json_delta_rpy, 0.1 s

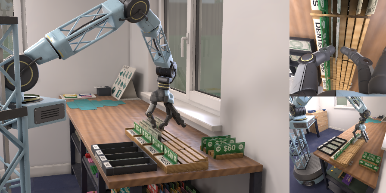R 750 -141 103, -12 9 -99, 79 -59 -15, 14, tips 0 -19 176, 30 125 157, 0 17 178, -30 125 157. Base. Camera -819 -1223 539, 79 59 -15, 60 -80 0

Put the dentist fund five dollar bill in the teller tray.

{"arm": {"position": {"x": 1.6, "y": -1.1, "z": -6.5}, "rotation": {"roll": 0.1, "pitch": 0.0, "yaw": -0.2}}}
